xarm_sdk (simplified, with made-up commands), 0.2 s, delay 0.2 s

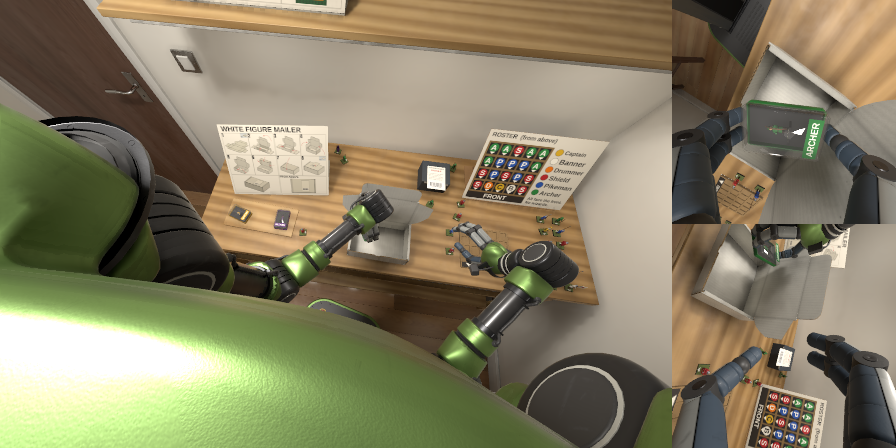R 459 -221 295, 51 65 -56, 39 40 83, 50, tips 0 -34 146, 12 33 146, -12 33 147. L 454 49 139, -10 -15 -98, 76 63 -18, 79, tips 0 48 145, 12 -48 147, -12 -48 147. Base. Head 22 67. Camera 87 21 999, 36 15 -92, 37 -93 0
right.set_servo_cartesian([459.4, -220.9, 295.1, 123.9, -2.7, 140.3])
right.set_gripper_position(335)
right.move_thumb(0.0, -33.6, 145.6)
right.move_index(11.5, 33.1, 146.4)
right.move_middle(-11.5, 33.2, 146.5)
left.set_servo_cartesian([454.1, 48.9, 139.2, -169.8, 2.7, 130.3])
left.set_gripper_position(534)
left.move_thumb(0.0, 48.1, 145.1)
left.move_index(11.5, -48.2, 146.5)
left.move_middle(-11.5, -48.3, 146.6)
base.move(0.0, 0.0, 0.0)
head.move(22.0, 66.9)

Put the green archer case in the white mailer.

right.set_servo_cartesian([459.3, -221.3, 295.0, 123.9, -2.7, 140.3])
right.set_gripper_position(338)
right.move_thumb(0.0, -33.8, 145.6)
right.move_index(11.5, 33.4, 146.4)
right.move_middle(-11.5, 33.5, 146.5)
left.set_servo_cartesian([471.3, -65.7, 124.3, -175.1, 0.2, 102.0])
left.set_gripper_position(431)
left.move_thumb(0.0, 24.0, 143.0)
left.move_index(11.5, -26.8, 144.9)
left.move_middle(-11.5, -29.3, 145.5)
base.move(0.0, 0.2, 0.0)
